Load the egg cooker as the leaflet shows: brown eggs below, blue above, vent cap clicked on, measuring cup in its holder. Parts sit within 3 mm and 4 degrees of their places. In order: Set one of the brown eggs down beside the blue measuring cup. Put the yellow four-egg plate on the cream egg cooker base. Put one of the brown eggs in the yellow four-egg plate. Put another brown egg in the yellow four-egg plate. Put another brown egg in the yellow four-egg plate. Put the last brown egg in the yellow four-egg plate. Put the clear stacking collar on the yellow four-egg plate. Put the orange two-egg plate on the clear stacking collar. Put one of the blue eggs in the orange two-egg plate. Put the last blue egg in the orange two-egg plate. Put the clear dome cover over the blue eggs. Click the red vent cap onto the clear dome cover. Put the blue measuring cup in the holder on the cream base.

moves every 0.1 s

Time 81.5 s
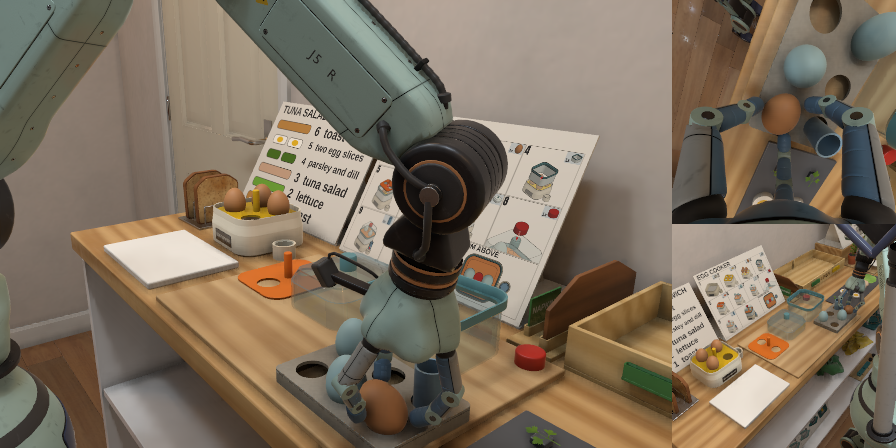C517 R514585374484596525583499556053t500466646i530517646m471517646e459473382

R502485497498501499500t500499500i501500500
R501487499495503498500
R499492502491504495500i501501500
R497496504488505493500
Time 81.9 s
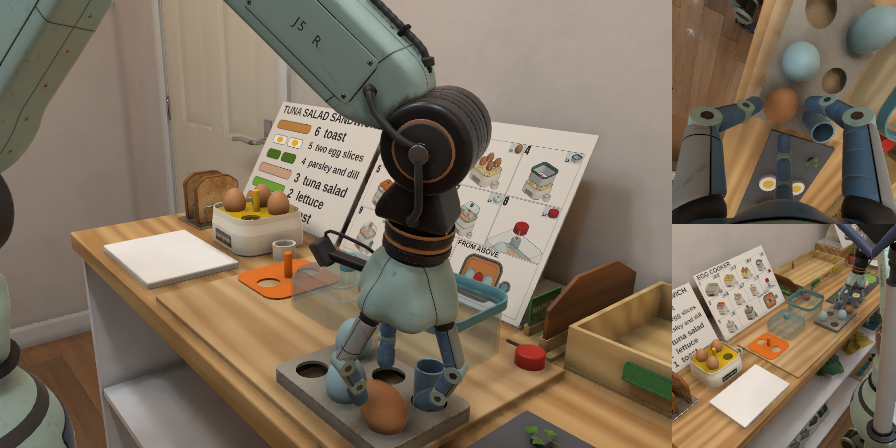C517 R514581373491598516585500552055t500465646i531518646m469518646e454469385

R495498505487506491500
R495498505486506490500
R495498505486507490500
R495499505486507490500
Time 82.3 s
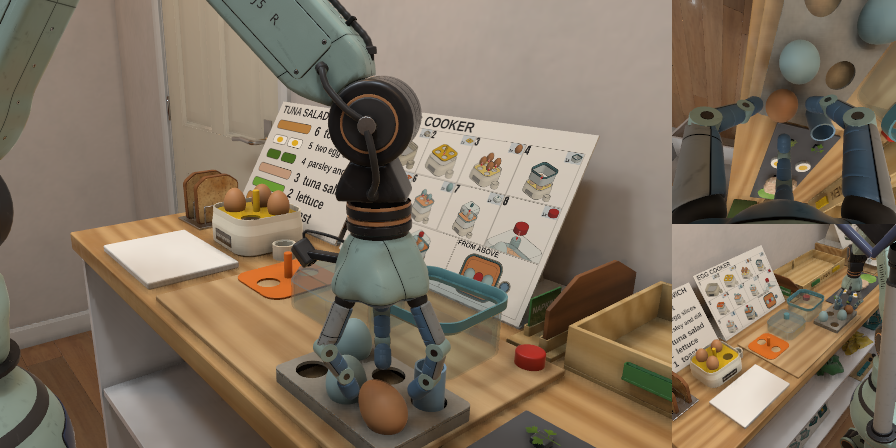C517 R512580375506600495590497543055t500465646i531518646m469518646e445463392

R495500505486507490500t500499500
R495500506487506489500
R495501506487506489500
R495502506487507489500
